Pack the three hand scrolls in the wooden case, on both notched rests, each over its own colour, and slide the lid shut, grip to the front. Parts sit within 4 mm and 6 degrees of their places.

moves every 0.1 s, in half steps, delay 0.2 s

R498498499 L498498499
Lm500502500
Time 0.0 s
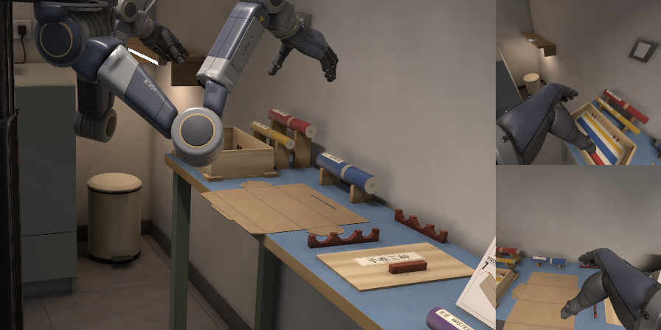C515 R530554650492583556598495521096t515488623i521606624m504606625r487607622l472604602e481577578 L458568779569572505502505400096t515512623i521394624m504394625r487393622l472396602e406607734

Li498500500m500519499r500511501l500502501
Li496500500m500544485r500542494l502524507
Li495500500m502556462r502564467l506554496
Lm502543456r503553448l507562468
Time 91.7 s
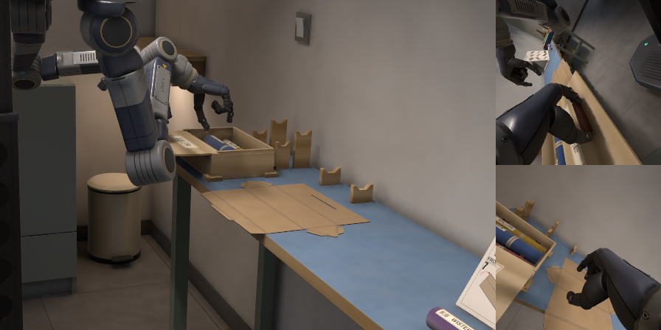C515 R486600723524597510589474538031t515515624i515577625m506543574r490540566l479539560e452609650 L444621766533594509468503595068t516494625i523417626m506405626r490457556l478458551e346583784

L506500502500502500500
L516502509503504499500
L536502517e536488519
L557502523502500496500e553486524
L570500529e566486524
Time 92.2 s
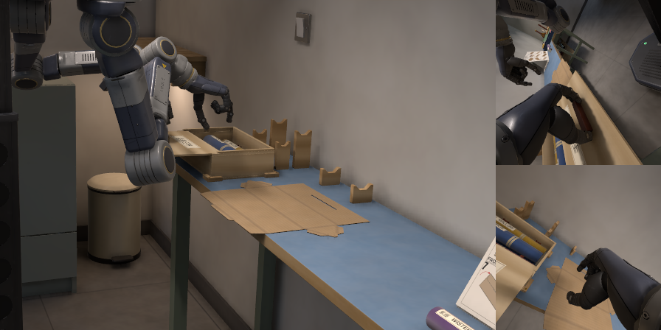C515 R486599723524597510589474538031t515515624i515577625m506543574r490540566l479539560e452609650 L445621767534594509470502595068t516494625i523417626m506405626r490457556l478458551e348582784

L575500533e575484522
L579498534e579482517
L575498533e577480512
L563498526503500497500e564482507
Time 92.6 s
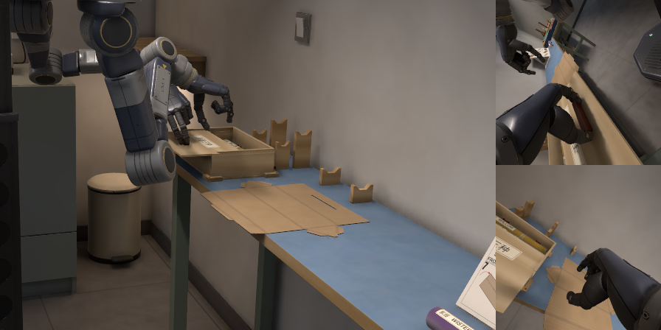C515 R486600723524597510589474538031t515515624i515577625m506543574r490540566l479539560e453609650 L460622774535593509470502595068t516494625i523418626m506405626r490457556l478458551e362579789

L548498520e550486503
L533498514501500498500
L521498506
L512498503t498477498
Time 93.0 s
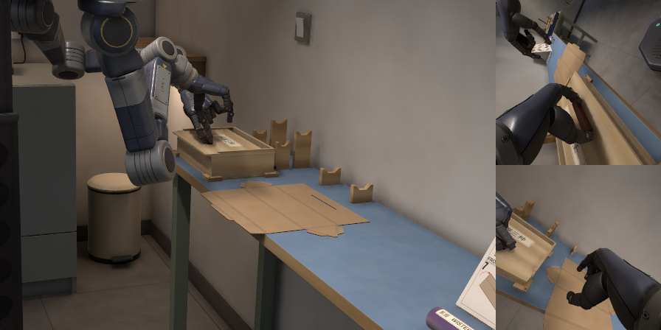C515 R486600723524597510589474538031t515515624i515577625m506543574r490540566l479539560e452609650 L475622780536593510470501595068t516494625i523418626m506405626r490457556l478458551e377575791

hold
hold
L501498498
hold
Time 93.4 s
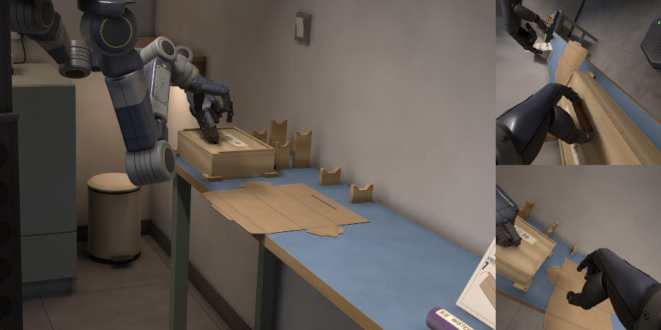C515 R486599723524597510589474538031t515515624i515577625m506543574r490540566l479539560e452609650 L478622781536593510470501595068t516494625i523418626m507405626r490457556l478458551e380574791

hold
Lt498488500m500511500
Lt499500500m500501500
Lt500502500i500498500m500499500
Lt500503500i500497500m500497500
Lt500503500i500495500m500496500
Lt499506500i500488500m500494500r500501502l500501501
Lt499506500i500483499m500497500r500503503l501503503
Li500484498m499501500r500501505l500501504
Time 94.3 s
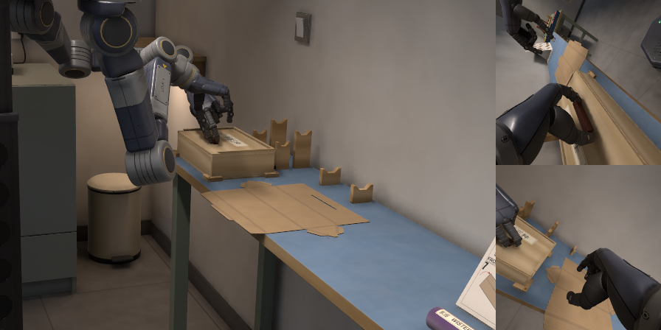C515 R486600723524597510589474538031t515515624i515577625m506543574r490540566l479539560e452609650 L479622781536593510470501595074t516498625i524415626m507402626r490457556l478458551e380574791

L498494499t499502499i500493498r500501503l500501503
L496486498t500501499i500501500r500499505l500499504
L493472495r500501505l501501504
L486456492r500501505l501501504
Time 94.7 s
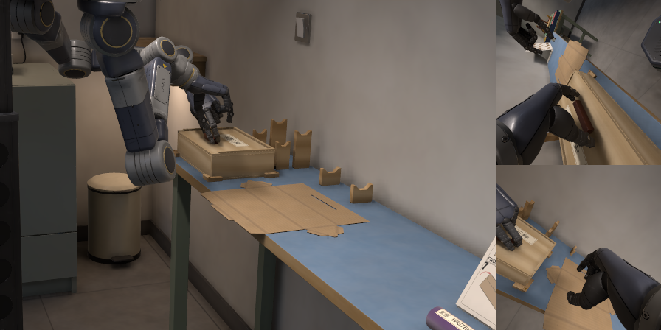C515 R486600723524597510589474538031t515515624i515577625m506543574r490540566l479539560e452609650 L479622781536593510470501595090t515504625i524398625m506401626r490459560l478460555e380574791

L471440486t500501500e475480514
L451430476e457480515
L442432472e452484513
L448442475e459486509
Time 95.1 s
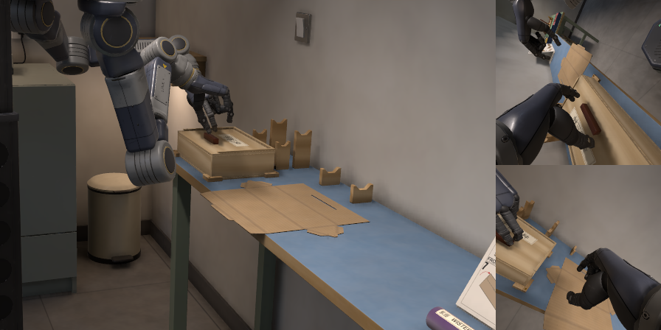C515 R486600723524597510589474538031t515515624i515577625m506543574r490540566l479539560e452609649 L475612780536593510470501595089t515505624i524401626m506401626r490460566l479461559e377571793

L461454480
L474468485
L484482491
L493492495
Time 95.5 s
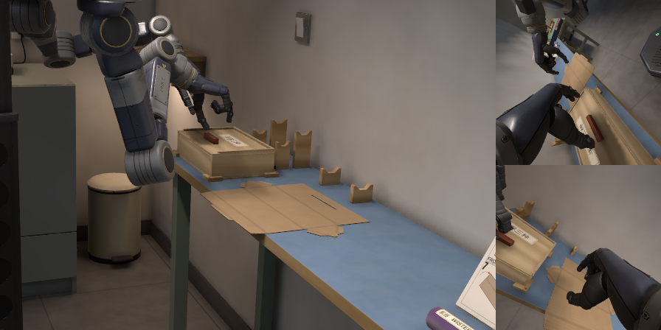C515 R486599723524597510589474538031t515515624i515577625m506543574r490540566l479539560e452609649 L464599775536593510470501595089t515505624i524401626m506401626r490460566l479461559e367568795

L497496497
hold
hold
hold
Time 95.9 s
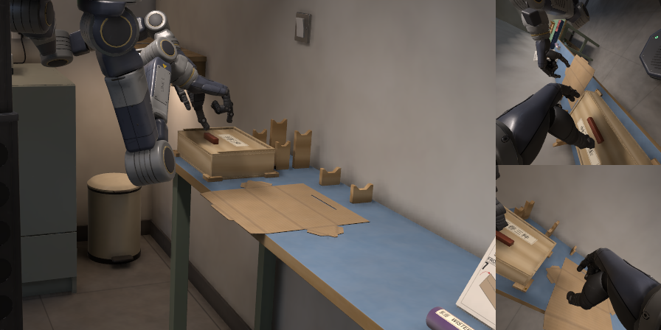C515 R486600723524597510589474538031t515515624i515577625m506543574r490540566l479539560e452609650 L462597774536593510470501595089t515505625i524401626m506401626r490460566l479461559e365568796

hold
hold
hold
hold
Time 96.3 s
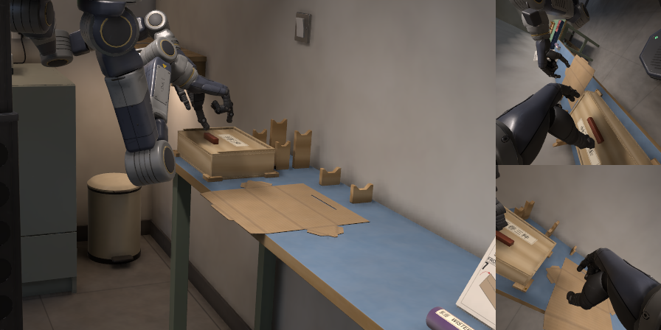C515 R486600723524597510589474538031t515515624i515577625m506543574r490540566l479539560e452609649 L462597774536593510470501595089t515505625i524401626m506401626r490460566l479461559e365568796

hold
hold
hold
hold
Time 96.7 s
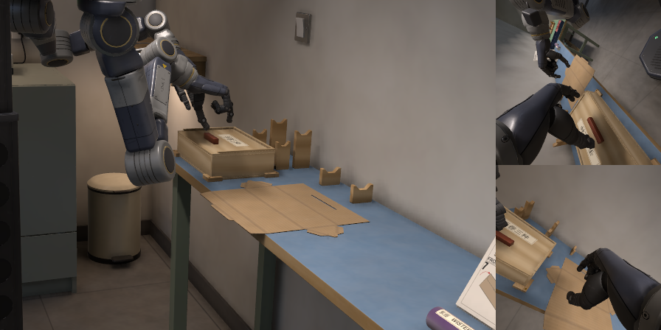C515 R486600723524597510589474538031t515515624i515577625m506543574r490540566l479539560e452609649 L462597774536593510470501595089t515505625i524401626m506401626r490460566l479461559e365568796

done
